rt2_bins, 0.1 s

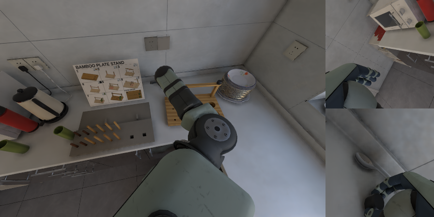R 569 -560 814, 0 0 -100, 65 -76 0, 21, tips 13 22 104, 21 55 105, 5 57 105, -8 34 52. L 411 455 1155, 0 0 -100, -82 -58 -1, 81, tips 13 10 103, 18 -89 104, 3 -89 105, -11 -90 102. Base. Head -48 56. Camera 102 -53 1501, 37 -41 -83, -74 -67 0

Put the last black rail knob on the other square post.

0 128 128 133 128 128 128 236 128 128 128 128 128 128 128 128 128 128 128 128 128 128 128 128 128 128 0 128 128 128 128 128 128 128 128 128 128 128 128 128 128 128 128 128
